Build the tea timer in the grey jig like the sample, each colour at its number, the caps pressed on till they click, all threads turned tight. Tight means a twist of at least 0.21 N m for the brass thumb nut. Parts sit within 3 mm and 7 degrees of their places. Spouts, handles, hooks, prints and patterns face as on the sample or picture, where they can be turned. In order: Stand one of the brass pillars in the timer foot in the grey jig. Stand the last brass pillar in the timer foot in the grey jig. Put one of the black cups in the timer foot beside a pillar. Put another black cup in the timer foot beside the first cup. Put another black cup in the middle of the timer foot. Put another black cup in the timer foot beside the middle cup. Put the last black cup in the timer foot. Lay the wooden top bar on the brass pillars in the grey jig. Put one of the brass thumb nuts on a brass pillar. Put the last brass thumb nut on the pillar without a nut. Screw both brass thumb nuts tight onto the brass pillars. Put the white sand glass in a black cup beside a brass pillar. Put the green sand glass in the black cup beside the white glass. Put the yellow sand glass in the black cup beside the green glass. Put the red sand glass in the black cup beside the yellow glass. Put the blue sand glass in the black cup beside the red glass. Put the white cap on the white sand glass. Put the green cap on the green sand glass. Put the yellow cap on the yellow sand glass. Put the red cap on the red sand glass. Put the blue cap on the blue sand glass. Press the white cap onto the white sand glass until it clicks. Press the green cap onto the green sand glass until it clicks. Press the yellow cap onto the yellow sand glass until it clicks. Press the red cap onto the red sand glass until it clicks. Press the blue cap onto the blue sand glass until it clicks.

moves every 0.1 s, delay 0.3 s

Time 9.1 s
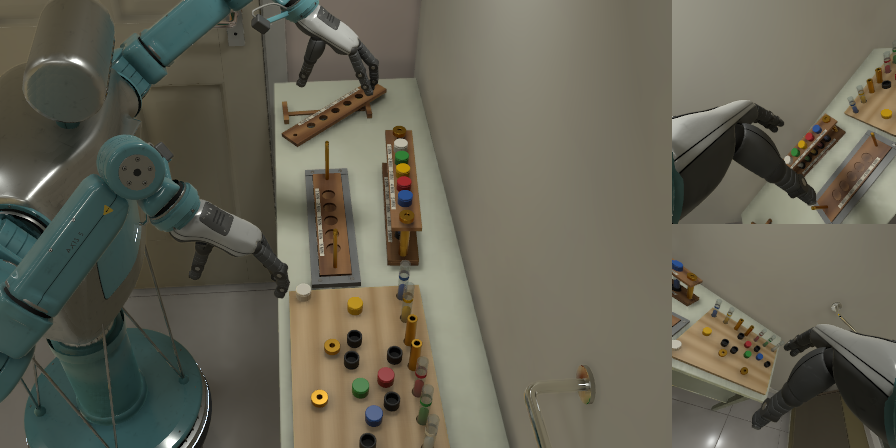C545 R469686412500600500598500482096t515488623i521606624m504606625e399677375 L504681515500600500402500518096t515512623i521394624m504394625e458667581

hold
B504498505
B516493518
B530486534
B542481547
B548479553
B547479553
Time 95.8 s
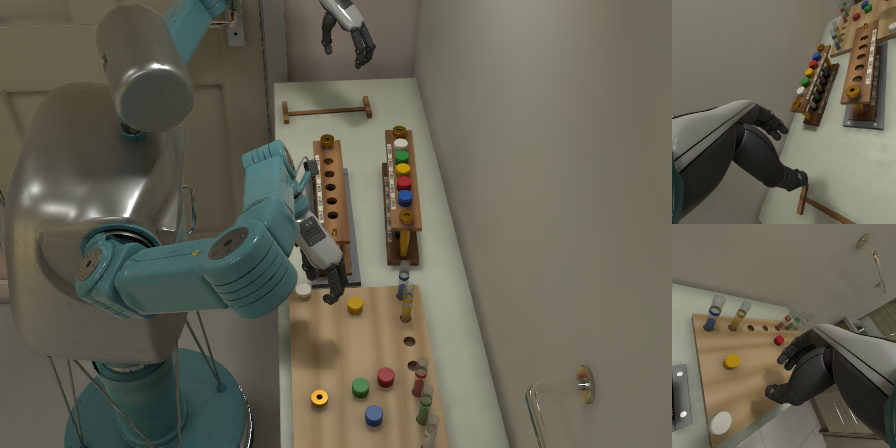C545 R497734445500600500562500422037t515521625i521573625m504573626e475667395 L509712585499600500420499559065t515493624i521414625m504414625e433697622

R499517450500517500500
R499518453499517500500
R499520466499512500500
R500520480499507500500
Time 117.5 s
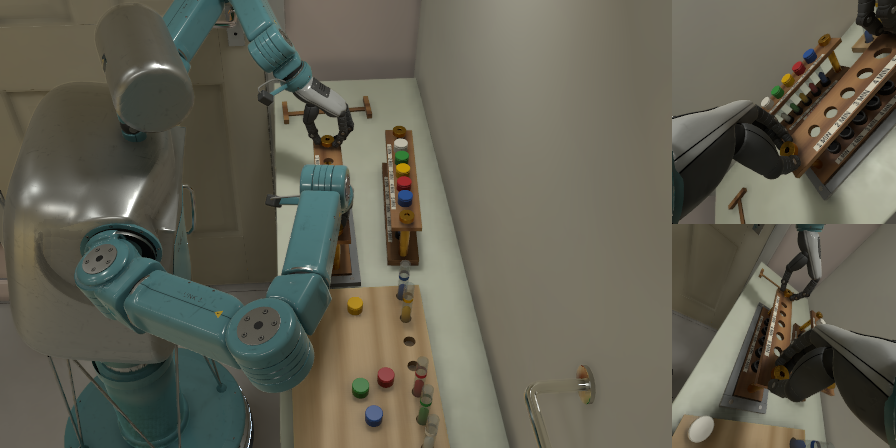C545 R503734481500600500536500593021t516530624i521565625m504566625e481688387 L500734542500600501402499521021t516471624i521436625m504436625e444681613

R501501499499551500500t501509498i500492498m501496499 L501500501500550500500t498495498
R501501499499555500500t501510498 L501500501500554500500t499494498
R501501499498557500500t501509498e504472559 L501500501499557500500t499492498i500507498m500503499e534518486
R501500499498557500500t501508498 L501500501499557500500t499490498i500508498m500504499
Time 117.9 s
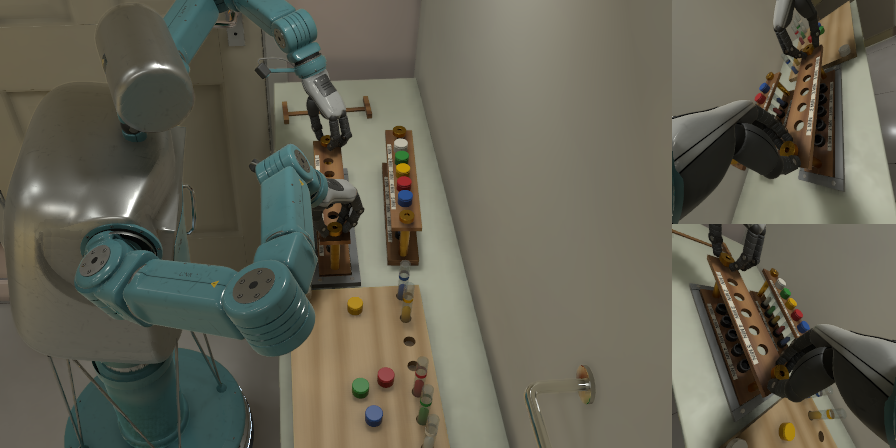C545 R502734481499600501587500549021t516530624i521566625m504566625e482678395 L500734543500600501438499578022t515471624i521435625m504435625e441690618

R501500498498558499500i499494499e500485555 L501500501499557500500t499489497i500509497
R501501498499558499500t500507498 L502500500500558500500m501505498
R500500499499543500500t499507498i499495499m500498499 L501500500500544500500
R499500499499520500500t499507498i499496499 L501500500500521501500t499491498i499508498
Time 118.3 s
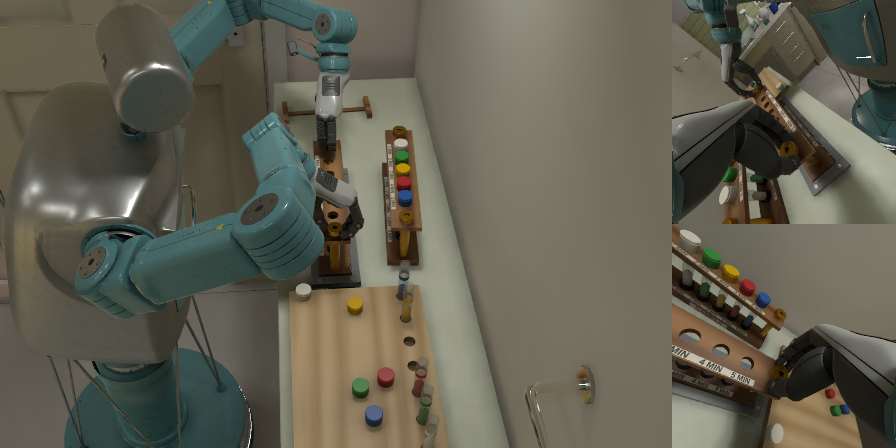C545 R503734481499600501596501471020t517530624i522565625m505566625e484667417 L500734543500600500512500599021t515471624i521435625m504435625e454695612

R499500499499505500500t499506499 Li499507498
Rm500499500
hold
R499501499500503501500e496495503 L501500500500504500500e502496497
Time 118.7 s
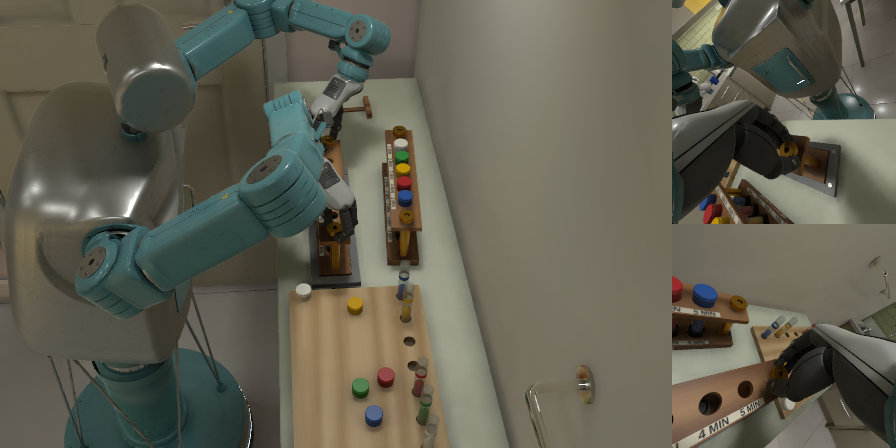C545 R503734481500600500563500422021t517529624i521565625m505565625e485666431 L500734543500600500566500575021t515471624i522435625m505435625e466696603

R499501499500517501500t499505498i500497499e492490514 L501500500500518499500
R499500499500528500500e491490521 L501500500500529499500t500492498m500504499
R499500499499521500500t499504499 L501500500500521500500
Rt499506499 L501500500500508500500i499506499
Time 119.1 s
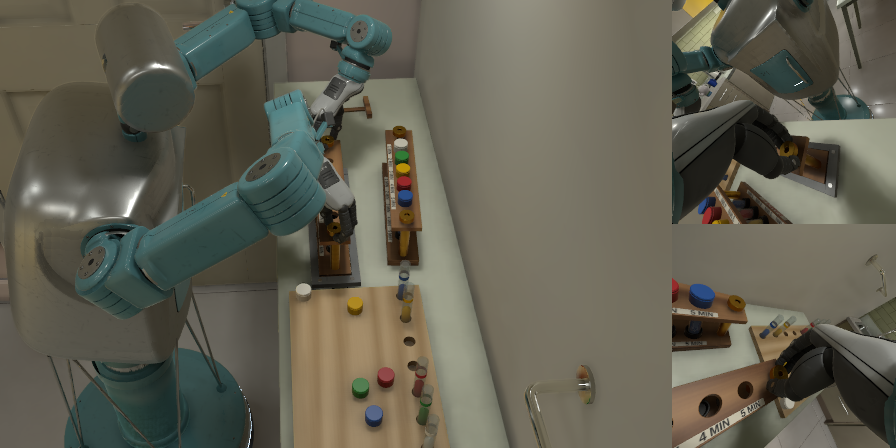C545 R503734481500600500561500421021t517529625i521565625m505565625e484665432 L500734543500600500568500573021t515471624i521435625m505435625e466696602

R499500499500501500500t499510498i499494499m500498499
hold
Rm500498499 Lt500494498
R499500499500490501500t500505499i500497499m500499500 L501500500500490500500t500497499i500503499m500502499
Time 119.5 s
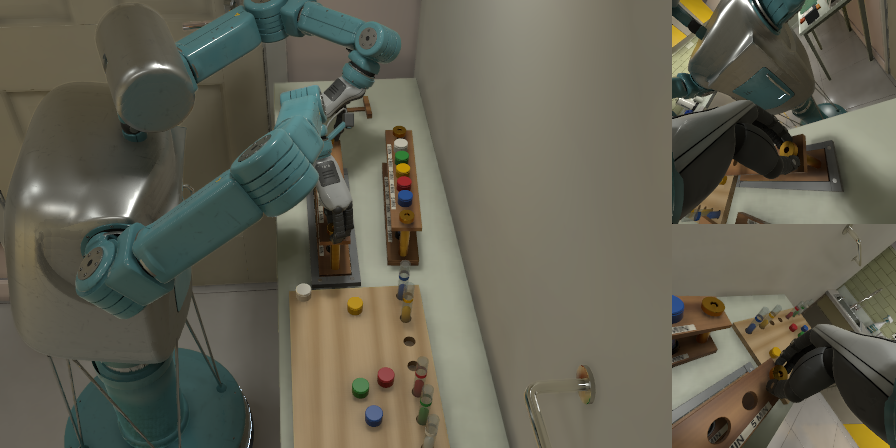C545 R503734481500600500537500407022t517528624i522565625m505565625e482663438 L500734543500600500585500552021t515471624i521435625m504435625e471695597

R499501499500474501500t500499500i500501500m500501500e497494486 L500500499500474500500t500501500i501500500m500499500
R499501500500458501500 L500500499500459500500i500499500
R499500500500448500500t499498500i500502500m500503500 L500500500500449500500t500502500i500498500m500498500
R500500500500444500500t499498500i500502500m500503501 L500499500500444500500t500502500i499497500m500497500e459498532
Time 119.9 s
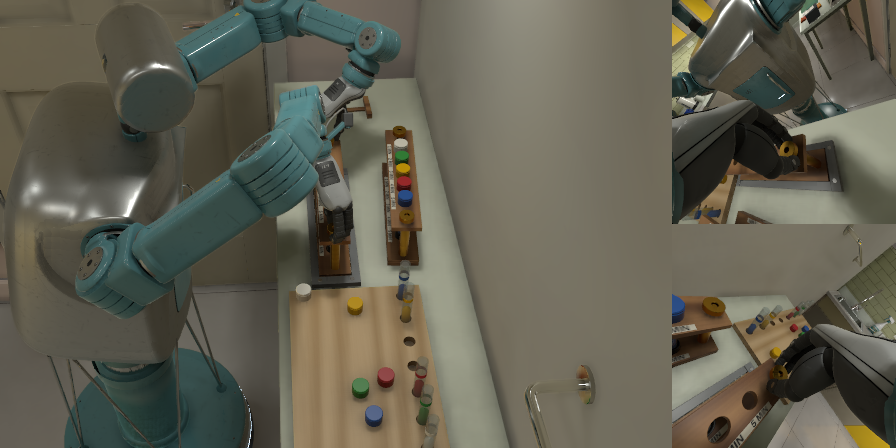C545 R503734481500600500541500409021t517528624i521565625m504564625e482663437 L500734543500600500583500556022t515471624i521435625m504434625e470695598

R499500500500443500500t499497500i500503500m500503501 L500499499499443500500t500503500m500497500
R499500500501443500500i500502500m500502500e497513444 L500500499499444500500i500498500
R500500500501445501500m500502500 L500500499499445500500
R500500499500447501500t499499500 L500499499499446500500t501501500
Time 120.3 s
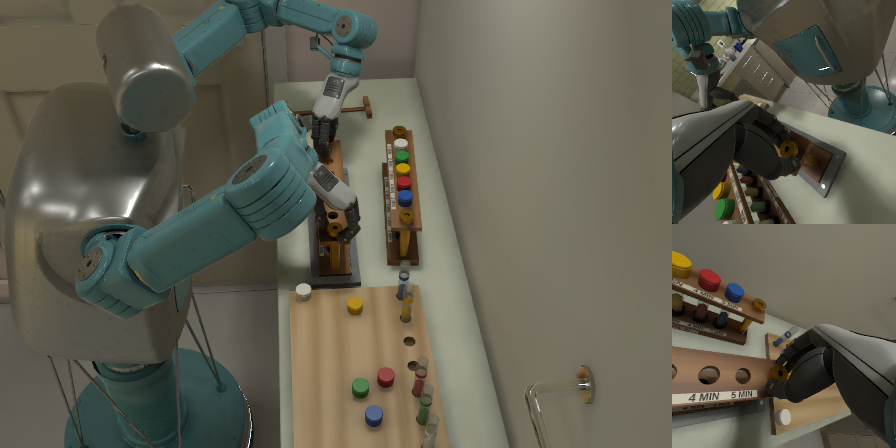C545 R503734481500600500590500456026t518526625i521567626m504567625e481662423 L500734543500600501528499596026t514473624i521432626m504432625e457695610

R500499499500449500500e494527453 L499499499499448500500e482491507
R500500500501450500500t499500500 L500500499499450500500
R500500500501452500500t499500500 L501500499500452500500
R501500499500454500500 L501500500500454500500
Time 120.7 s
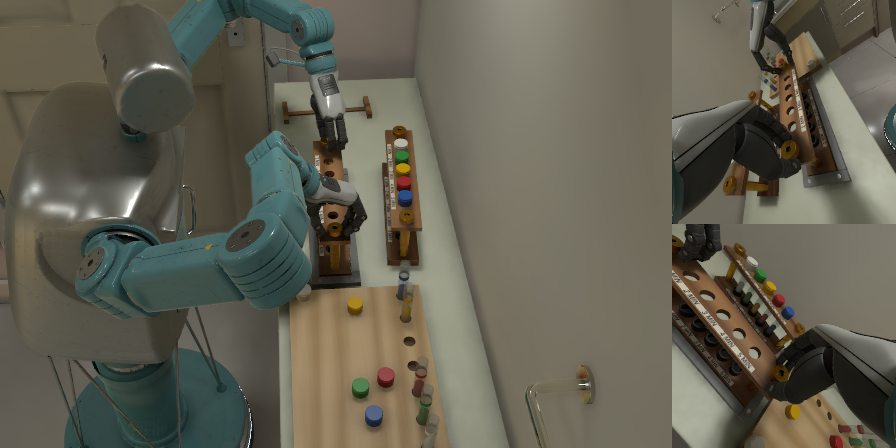C545 R503734481499600499594501535030t517524625i521569626m504569625e480670400 L500734543500600501450499587030t515475624i521430626m504430625e443694618

R501500500500454500500t499500500i500501500e508533491 L501500500500454499500e519477485
R501500500500453500500e517546501 L501499500499453499500
R501501499500451500500e521548511 L501499499499451500500
R500501499500447500500 L501500499500447500500
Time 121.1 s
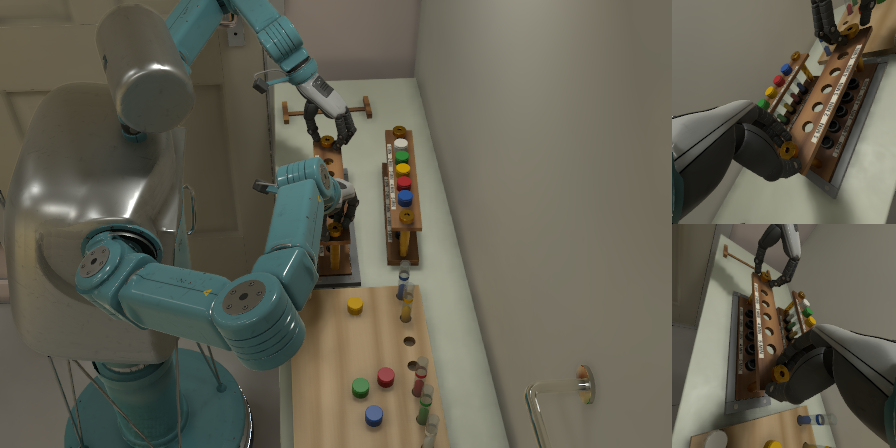C545 R503734481500600500550501587030t516524625i521569626m504569625e479681388 L500734542500600501406499535031t515475624i521430626m504430625e444689616

R500500500500444500500t500505500i500495500m500496500 L501500500500444500500t500497501i500505500m500505500e538474455
R500500500501443500500t500507498i499495499m500498499 L501500499500443500500t500496501i500506500e532472450
R500500500501445500500t500502500i500498500m500499500 L500500499500445500500t500496500e519465449
R501501500500451500500t500503500i500498500m500499500 L500500500500451500500t500496499i500504499m500502499e512473457
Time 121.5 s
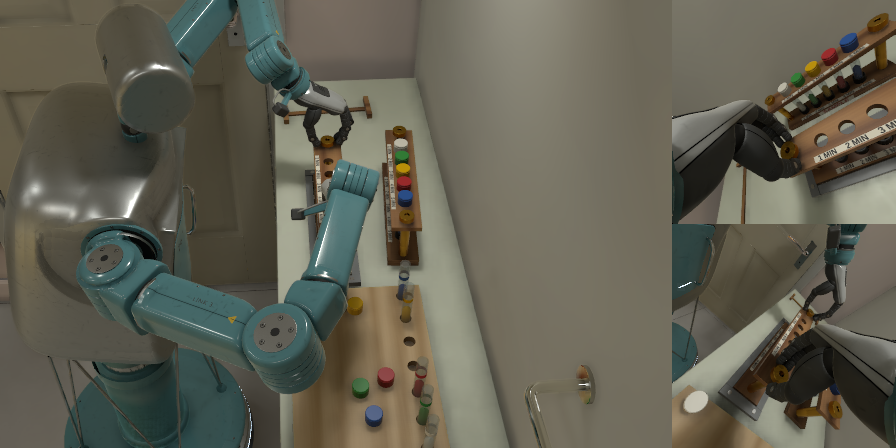C545 R503734480499600499481501598031t515524625i522570626m504569625e486698392 L500734542500600500406500465031t515475624i521430626m504430625e456677604

R500500501500469499500t500512497i500492498m500496499 L500499501500469500500t501492498i499505499m500503499e510493477
R500500501499502499500t501521494i499486496m500493498 L500500500500502500500i499504498
R500500501499531499500t501520493 L500500499500531500500t501492498i500504499m500504499
R499500501499548499500t501517495i499489497 L499500500500548500500
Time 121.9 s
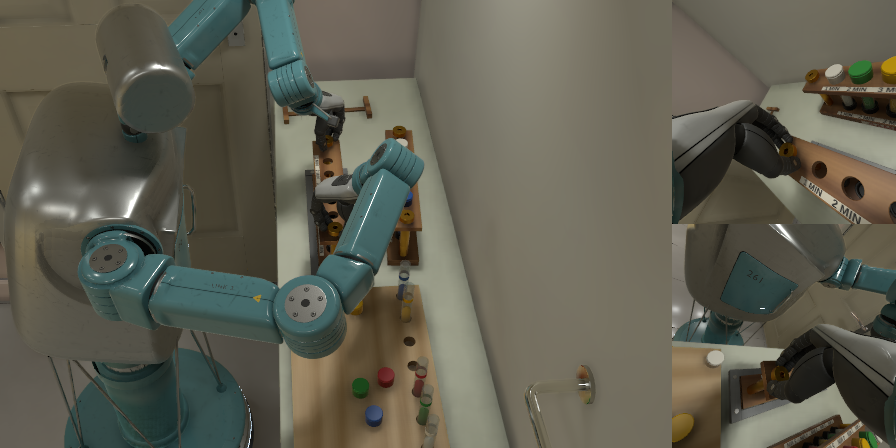C545 R503734480499600500417499556025t516527624i521566625m504567625e494702409 L501734542500600500459500409023t515472624i521435626m504434626e466665584

R499500501499555499500t500510497i500494498m500497499e481490455 L499500500500555500500t499495499i500503500e472515545
R500500501500557499500 L499500501500557500500t498494498i500503499
R500500500500556500500 L499500501500556500500t497494498i500502499m500502499e463528548
R500500500501553500500t502510497 L500500501500553500500t497495499i500501499
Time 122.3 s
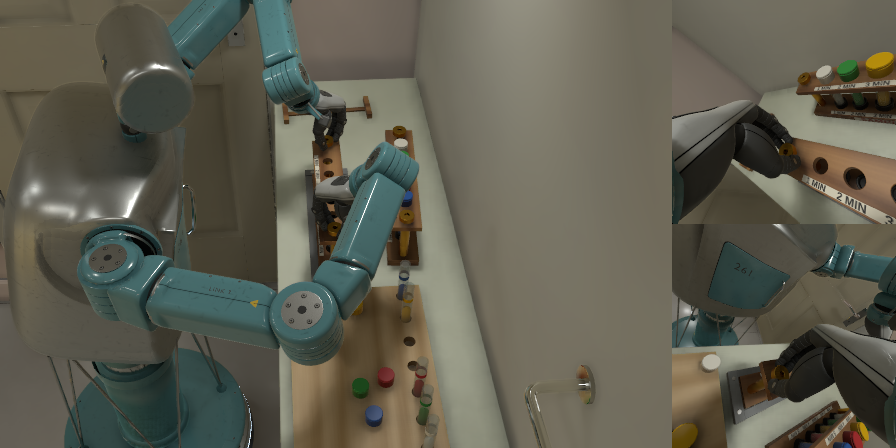C545 R503734480500600499438500578020t516530624i521564625m504565625e492702402 L501734542500600500433500425020t517471624i521437625m504435625e463668591

R500500500500550500500 L500500502499551500500m500501499
R500500500500549500500e492474498 L500500502499549500500t497494499i499502500m500502499e471530527
R501500500500548500500 L501500502499548500500i499503499
R501500500500548500500 L501500502500548500500t496494498
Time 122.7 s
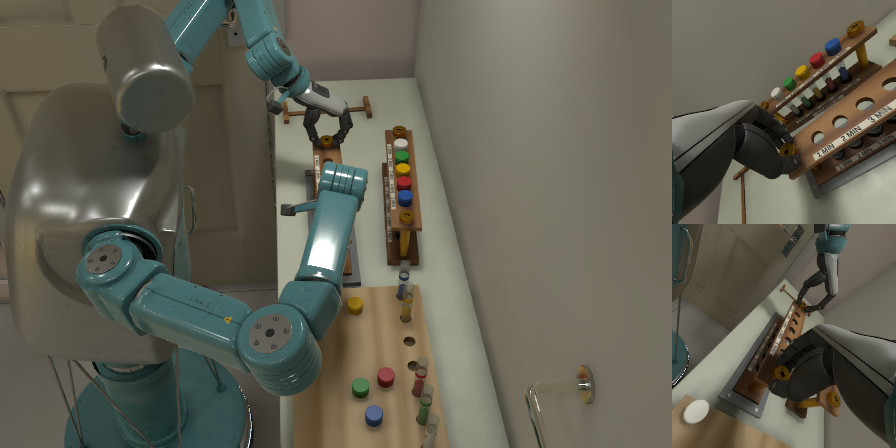C545 R503734480500600499513501599020t514530624i522564625m504566625e483694388 L500734542500600501400500496021t517471624i522437625m504435625e449679609

R502501500499548500500e507474529 L502500502499547500500t496494498i500505499m501504499
R501500499499549500500t502510498i499491498m500495499 L502500502499548500500e510516500
R501500499499552500500 L502500502499551500500t496493498
R501501499498554500500m500494498 L502500502500554500500
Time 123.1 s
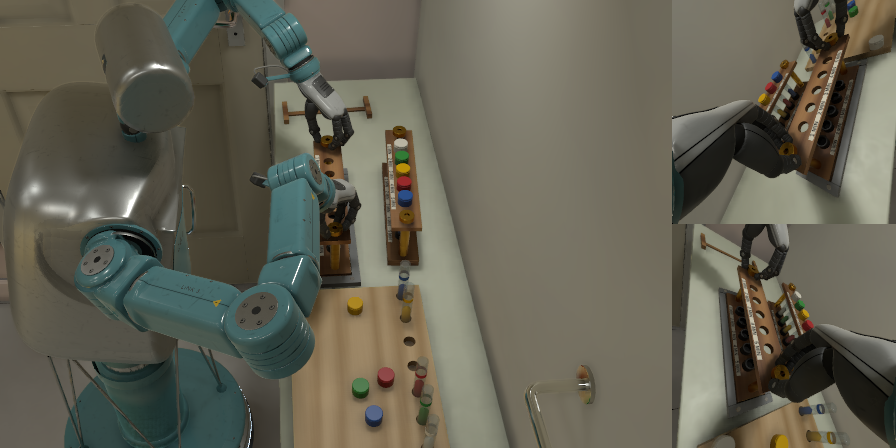C545 R502734481499600501574500568020t515530624i522565625m504566625e482685390 L500734542499600501422499562021t517471624i521436625m504435625e441689617

R501501499498556500500i499491497e507480556 L502500501500556500500m500504499
R500501498498557500500t500507498i499493498m500496499e499477557 L502500500499557500500t496494499i499504499
R500501498498558500500t500506498i499494498e495479553 L503500500499557500500i499503499
R500500498498557500500t500505499e490480550 L503500499500555500500t496494499
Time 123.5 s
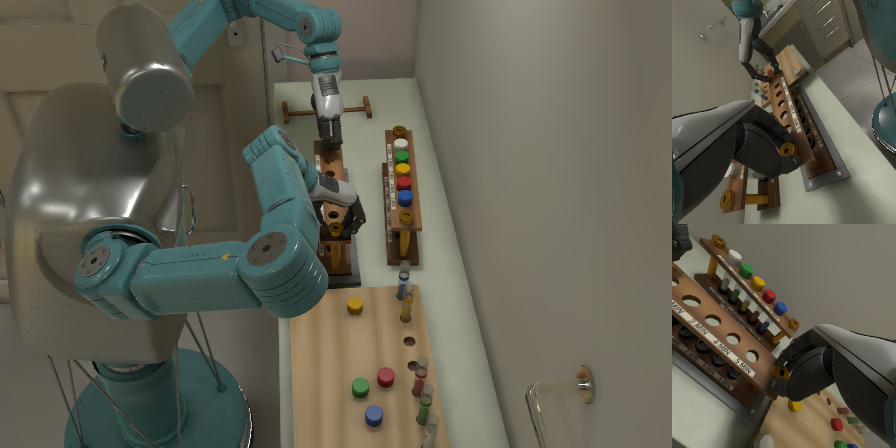C545 R503734481499600501600501501020t516531624i522565625m504566625e486675408 L500734543500600501483499599020t517471624i522437625m505435625e448694615

R499500498498551500500i499495499m501498499e486480543 L503500499500550501500t496496499i500503499m500503499
R499500499498537500500t500504499i499496499e489488531 L502500498500537501500t497497499i500502499m500502499
R499500500499506501500t500502500i500499500m500499500 L502500498500506500500t499499500i500501500m500501500
R499500499499475501500t500500499i500501500m499500500 L501500498501474500500t500501500i499500500m500499500
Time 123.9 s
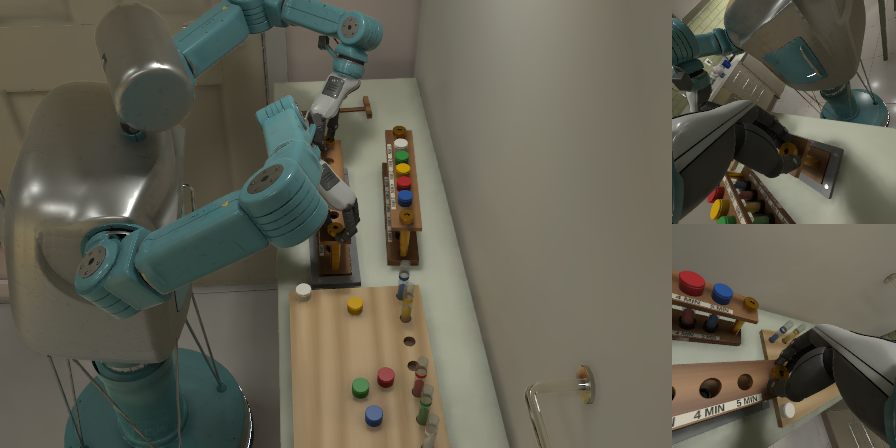C545 R503734481500600501569501427020t517530624i522565625m504565625e485666430 L500734543501600500560500580021t517471624i521436625m504435625e464695604

R498500499500455500500t500499500i500502500m499501500e497494470 L501500499500454500500t500501500i500499500e470499527
R498500500500446500500t499498500i500502500m500503500 L501500499500446500500t500502500i500499500m500498500
R499500500500443500500t499498500i500502500m500504500 L500500499500443500500t500503500i500498500m500498500
R500500500500443501500i500502500e499511447 L500500499499442500500t500504500i499498500m500497500
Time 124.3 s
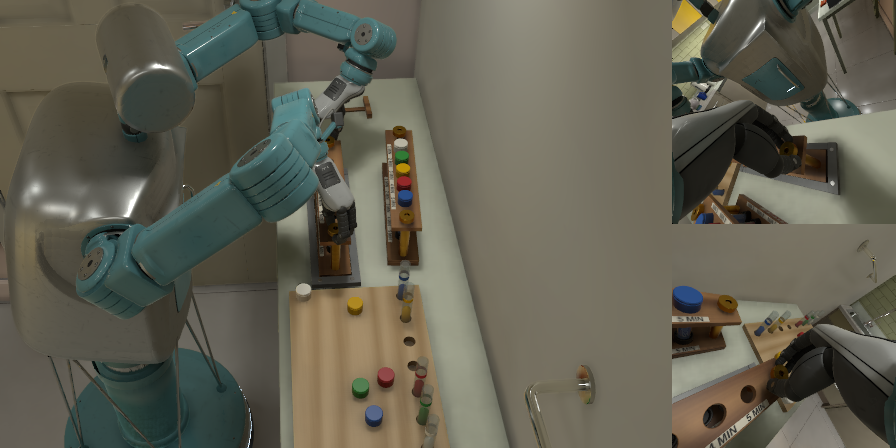C545 R503734481500600500558500419022t517529624i522566625m504565625e482663434 L500734543500600500571500571023t517472625i522435625m504434626e467695602

R500500500500445501500t500498500 L500500500499443500500i499498500
R499500499500446500500t499498500e495521445 L500499500499445500500e467493514
R500500499500449500500 L500499499499448500500
R500500499500452500500m501500500 L500499498499451500500
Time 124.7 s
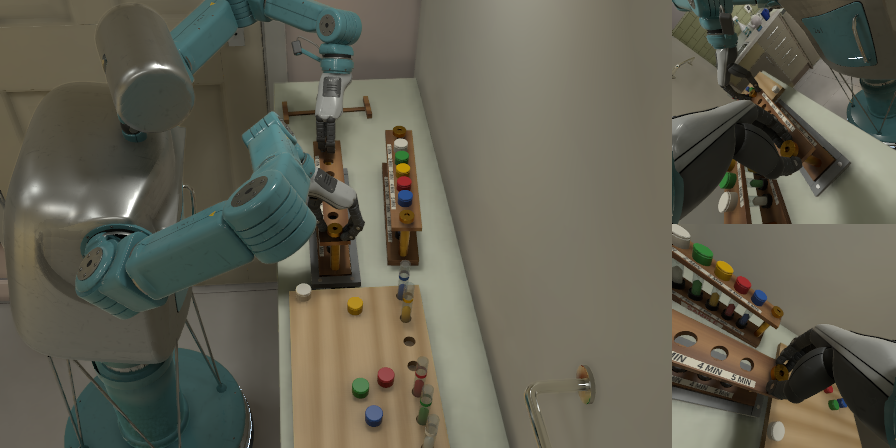C545 R503734481499600500599500486027t517526624i522569625m503569625e481664414 L500734543500600501498499600028t516475625i521432626m504431626e451695614

R500500500501453500500t499499500i499500500 L500500499499453500500
R500501499501454501500 L501500500499453500500t499500500
R501500499500454500500 L501500500500453499500
R501500500500453500500e511537495 L501500500500453499500e522475482
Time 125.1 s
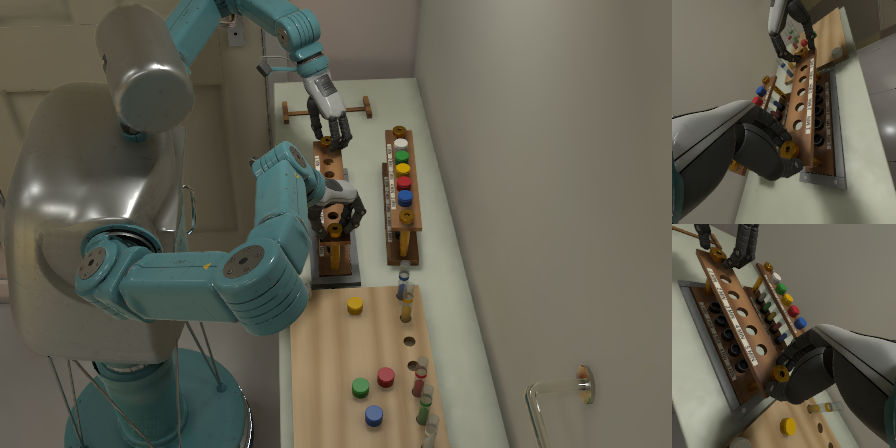C545 R502734481500600499582501557030t516525624i522570625m504570625e479674394 L500734542500600501430499571031t516476625i521431626m504430626e441692618

R501500500500452500500e518548503 L501500500499453500500
R501501499500450500500 L501500499499450500500
R500501499500446500500t500501500i500499500m500499500 L501500499500446500500t500498500i500502500m500502500
R500500500500443500500t500505500i500495500m500495500 L501500500500443500500e537475452
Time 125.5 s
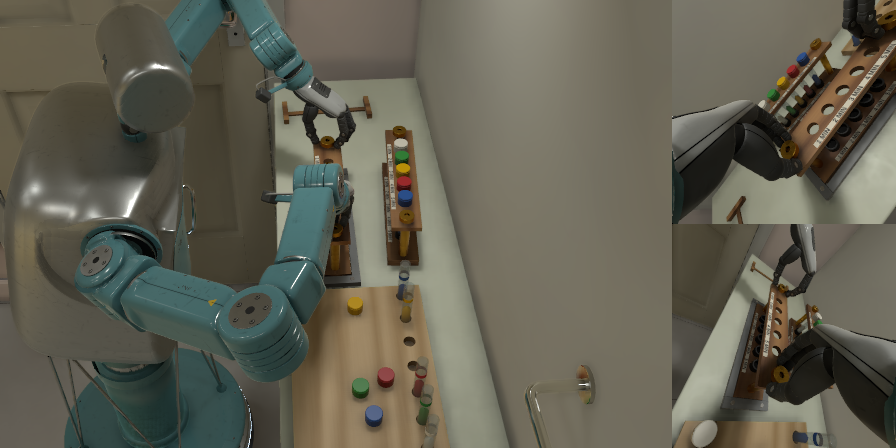C545 R503734481500600500528501596030t515524624i521570625m504570625e481687387 L500734542500600501401500512031t516476625i521431626m504430626e447685613

R501500500501442500500 L501500500500443500500t500489498i500507499m500504499e527470449
R501500500501447500500t500501500i500499500m499500500 L500500500500447500500t499497500i500504500m500504500e516468451
R500500500500455499500t500507498i500496499m500499499 L500499500500454500500t500493499i500505499m500503499e510477461
R499500501499481499500t500514496i500492497m500497498 L500500500500481500500t502487496i500509497m500504498
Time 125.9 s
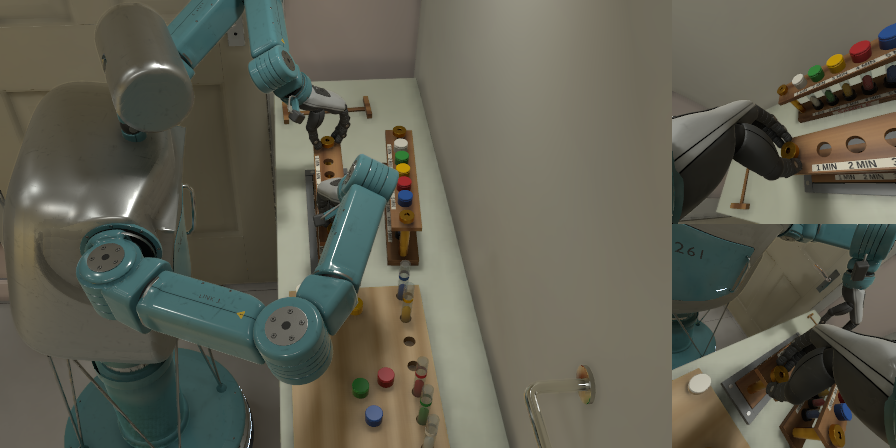C545 R503734480499600499454500589028t516525624i521569625m504568625e489700397 L500734542500600500420500440029t516475625i521432626m504431626e461673597

R500500501499514499500t501517495i500490497m500495498 L500500500500515500500t502486496i500509497m500504498
R500500501499540499500t500517495i500491497 L499500500500540500500t502489497i500507498m500504499
R499500501499552499500t501518495i499490497m500495499 L500500500500552500500t501492499i500505499
R499500501499556499500t501517495e479488455 L500500500500556500500t500491498i499506498
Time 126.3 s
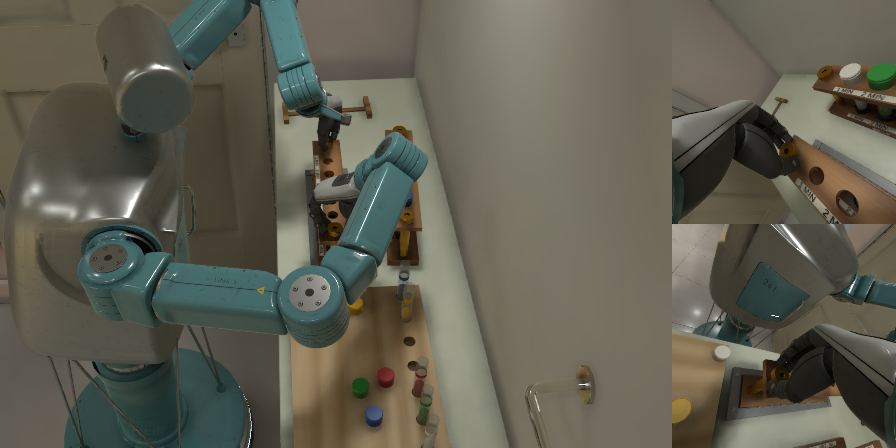C545 R503734480499600500413499549021t516529624i521564625m504566624e495702411 L501734542500600500467500406022t514472624i521436625m504434625e466664582

R500500501500557500500i499491498 L500500500499557500500
R500500500501555500500t501514496i500492498 L499500500500555500500m500502499
R500500500501552500500t502513496i500493498e483476481 L499500501500552500500t500492498i500505499
R500500500500550500500t501511497m501496499 L500500501500550500500
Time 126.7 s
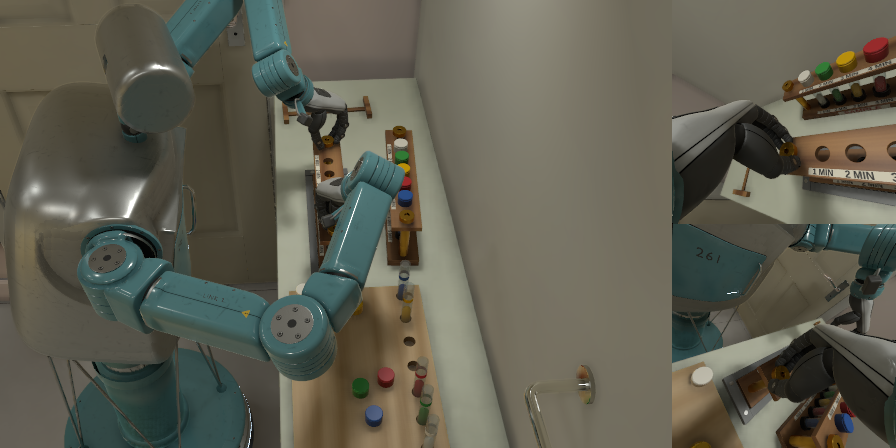C545 R503734480500600499463501593020t516530624i521564624m504566625e489700395 L500734542500600500415500447021t516472624i521436625m504435625e458670597

R500500500500548500500t501510497i499494498 L500500501499548500500t499493498
R500501500500548500500t501509498 L500500501499547500500e482519514
R501501499500548501500t502508498 L501500501500547500500
R501501499499548500500 L501500501500548500500t498494499m500501500
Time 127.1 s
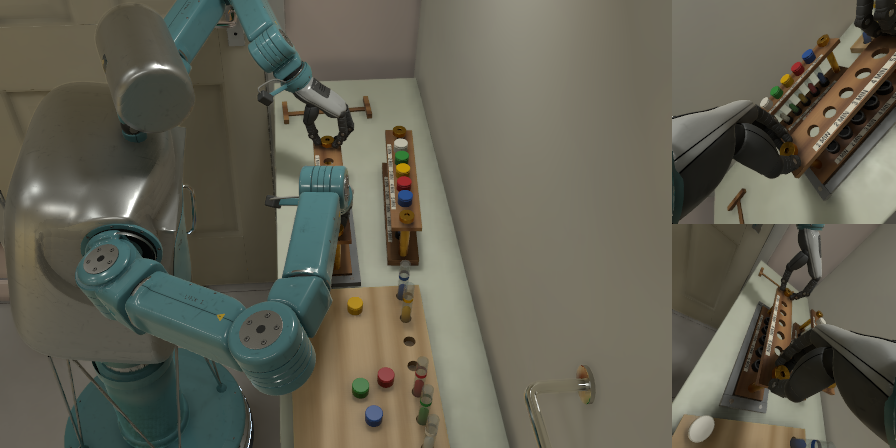C545 R503734481500600500537500593020t515530624i522564625m504566625e482690387 L500734542500600501402500522021t517471624i521436625m504435625e445683614

R502501499499550500500 L501500501500549501500e516519499
R501501499499553500500e510475549 L501500501500552501500
R501501499499556500500 L502500501499555501500
R501500499498557500500e505480557 L502500501499556501500t497496499i499505499
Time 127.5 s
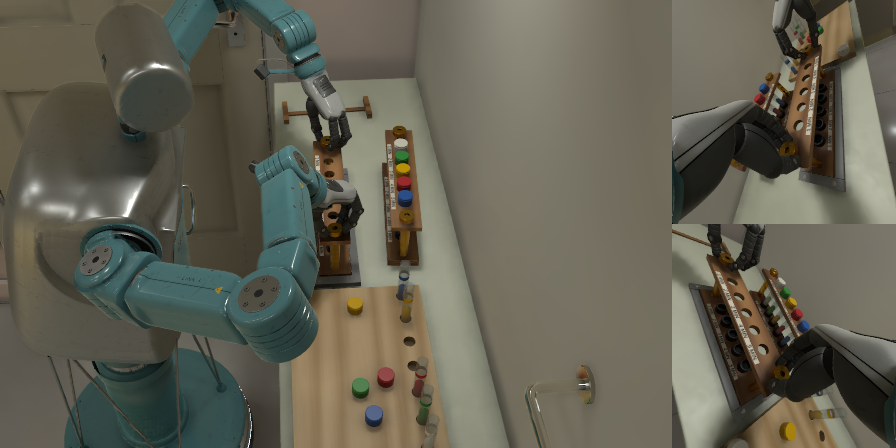C545 R502734481500600501587500548021t516530624i521565625m504566625e483681395 L500734542501600501439500579021t517471624i521436625m504435625e441690618

R501500498498557501500e497478557 L501500500500557501500t497497499i499504499
R500501498498558501500e492478552 L501500500500557501500
R499500498499554500500e488480546 L501500499500554501500t497498499i500504499
R499500498499548500500t498509498m500497499e487484538 L501500499501548501500
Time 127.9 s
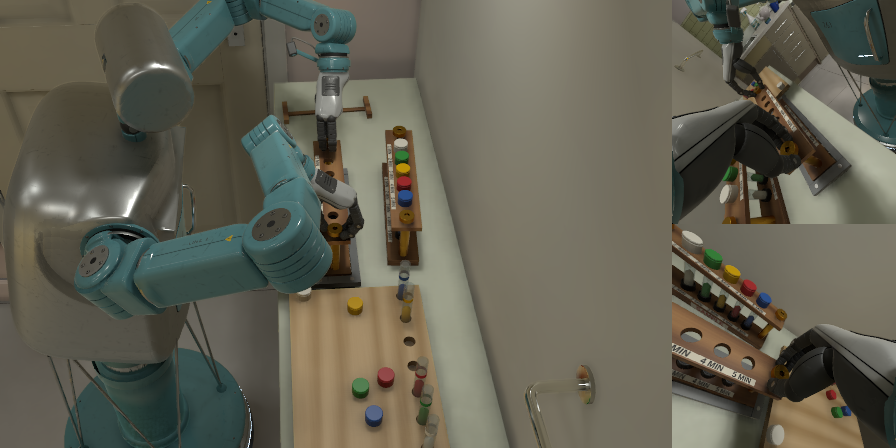C545 R503734481500600501596500472020t517530624i521565625m505566625e487672416 L500734543501600500511500599021t517471624i521434626m504435625e453695613

R499500499499535500500 L501500499501534501500i500505499
R499500499499517501500 L501500499501517501500t499496499i500507498m501502499
L500500499t500495499
Rt499510497i499496499m500498499
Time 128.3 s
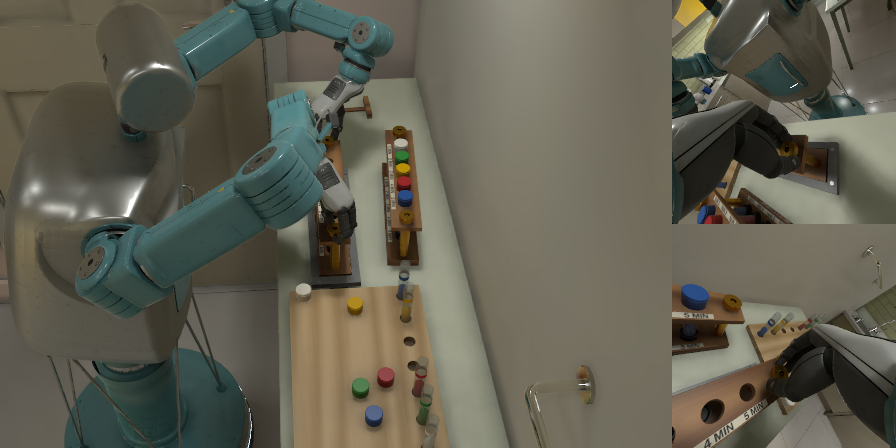C545 R503734481500600501550500413021t518529624i521564625m505565625e483664435 L500734543501600499577499563022t515471624i521434626m504435625e468695600

Rt499509497 Lt500494498i499507498m500503499
R498500499499497501500t499507498i500497499m500499499 L500500499500498501500t500495499i499506499m500502500
R498500499499484501500t500502500i500499500m500499500 L500500499500487501500t500498500i500502500m500501500
R498500499500467501500t500499500i501500500m500501500e497493482 L500500499500474500500t500501500i500499500m500499500e485498516
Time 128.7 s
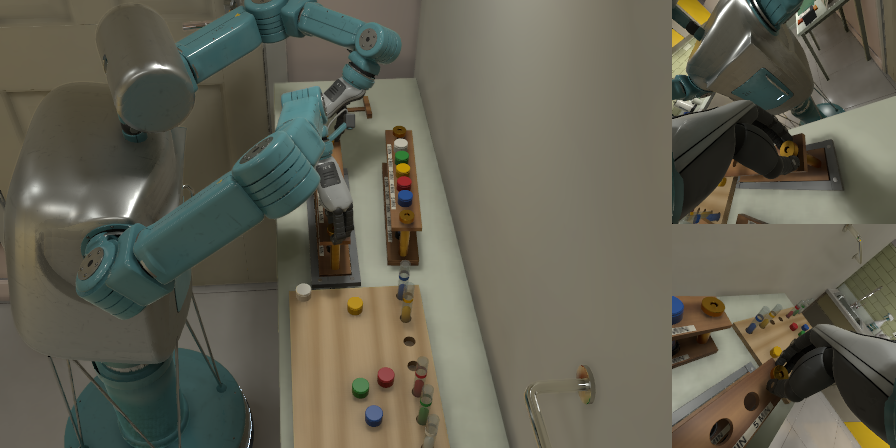C545 R504734481500600500536500407021t517529624i521564625m504565625e482664438 L500734543501600500586499551022t514471624i522435625m504435625e471695597

R498500499500454501500t499498500i500501500 L500500499500460500500t500502500i500499500m500499500
R498500500500446501500t499498500i500502500m500503500 L500500499500451501500t500502500i500498500m500498500
R499500501500443500500t499498500i500502500m500503500 L500500500500448501500t500503500i500498500m500497500e464500529
R499500500500443500500e498509446 L499499499500447500500
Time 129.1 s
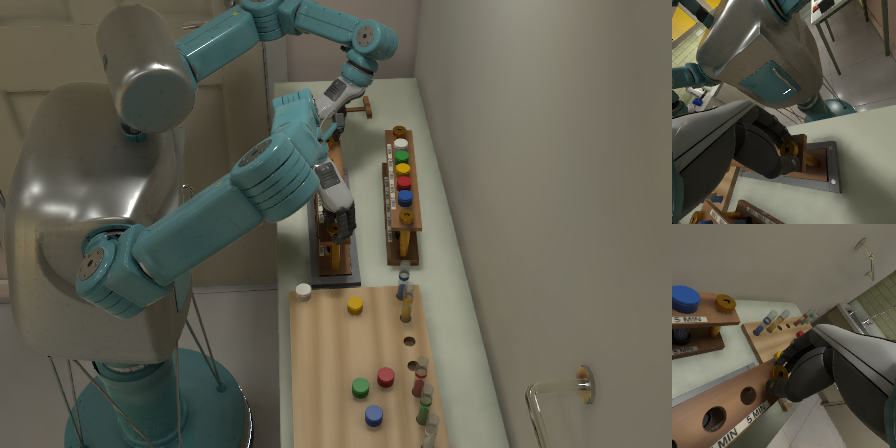C545 R503734481500600500557500418022t518528624i521565625m504565625e482663434 L500734543501600500575499566023t514471624i522434626m504434625e468695600

R499500499500443500500 L499499499499447500500i500498499
R499500500501444501500e495522442 L499499499499448500500e465496518
R499500500501446501500 L500500499499450500500t501501500
R499500499500448500500 L500499499499451500500
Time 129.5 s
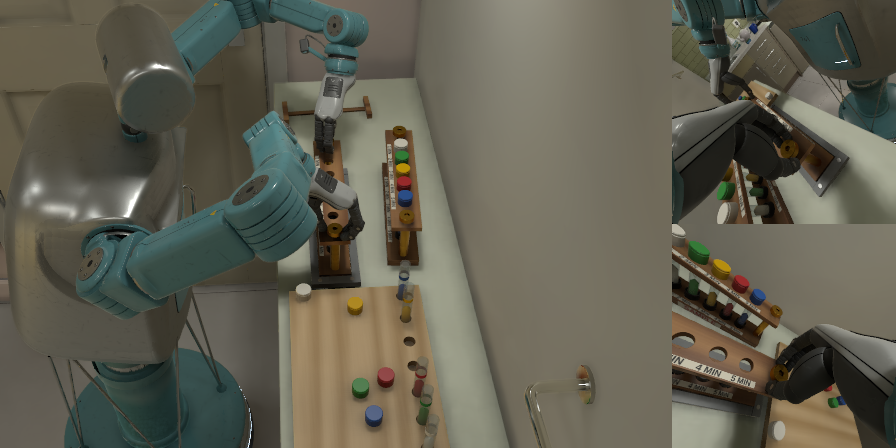C545 R503734481500600500599500484028t517525624i522568625m504568625e481664415 L500734543501600501512498599028t514474624i522431626m504431625e454694612

R500500499500450500500 L500500499499453500500
R501500499500452500500e498524478 L500500499499456500500m500499500
R501499500501454500500e504528487 L501500499499457500500
R501499500501454500500i500499500e513541496 L501499500500457500500
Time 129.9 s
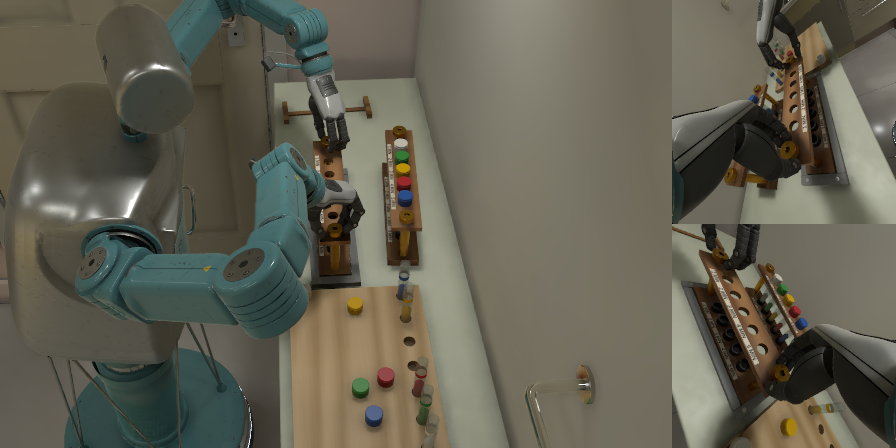C545 R502734481500600500581500559029t517525624i522568625m504569625e479674393 L500734543500600501442499581030t515475624i522430625m504431625e442693618

R501501499500452500500t499499500i499500500e520550506 L501500500500455500500e521476483
R501501499500448500500i500501500m500501500 L501500500500452500500
R500500500500445500500t498502500i500499500m500499501 L501499500499449500500
R500500500500443500500t498505500i500496500m500496501 L501499499499448499500e536471458
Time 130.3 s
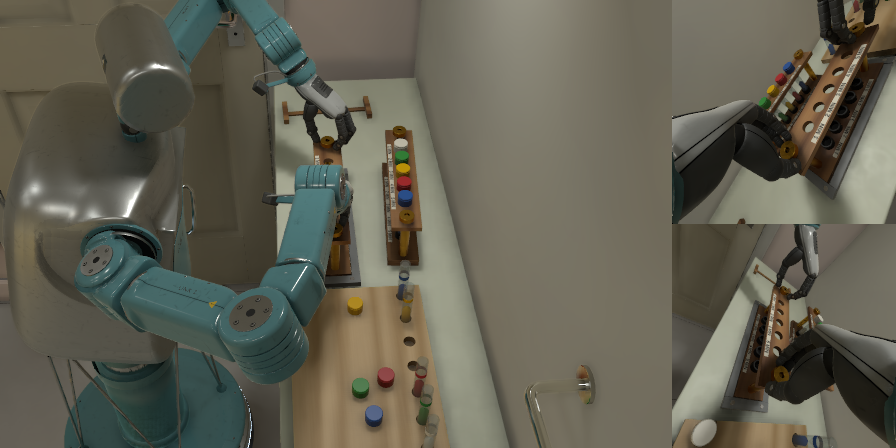C545 R502734481500600500526500597028t517525624i522568625m504569625e481688387 L500734542500600500405500531031t515476624i522430625m504430625e444687616

R500501500500443500500t499505500 L501500499500447499500t500499501i499501501m500503500
R500500500500448500500i500499500m500499500 L501500500500447500500t500496501i499504501m500505500e530478454
R500500501500458499500t500508498i500497499m500499499 L500501500500448501500t500496500m500505500e521475453
R500500501500488499500t500512496i499495498m500498498 L500500500500455500500i500503499m500501499e510472458
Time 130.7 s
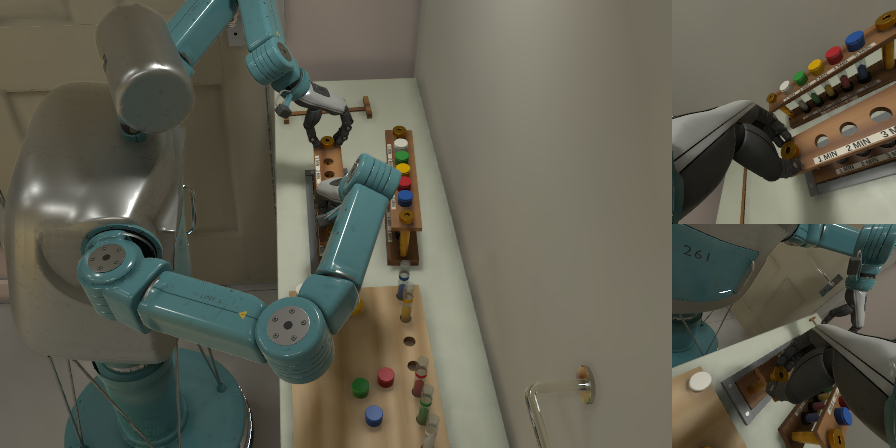C545 R503734480499600500450500587026t516526624i521567625m504568625e490701398 L500734542500600500408500461031t515476624i522430625m504430625e457676603

R499500500499521499500t500511497 L500499500500466499500t501492498i500505498m500503499
R499500500499543499500t499512497i499494499m500496499 L500499500500494499500t501489497i500507498m500504498e499494493
R499500501499553499500t500509498i500495499m500496499e483493456 L500500500500523500500t501487496i500508498m500506498
R499500501500557499500t501511497i500494499 L499500500500544500500t501486496i500509498m500506498
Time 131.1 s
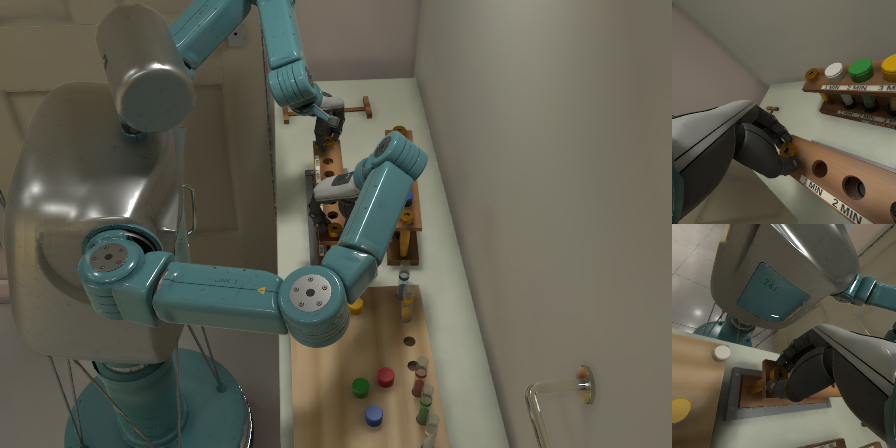C545 R503734480499600501413499550021t517528624i521564625m504566625e495702411 L501734542500600500458500409024t515473625i521433626m504434626e466665584

R500500500500557500500t501512497e478482463 L499500500500553500500t500491498i500505499m500504499
R500500500500554500500t502512497 L499500500500554500500i499506499
R500500500500551500500t502511497 L499500500500551500500t500490497
R500501500500549500500t502509498 L500500501500549500500
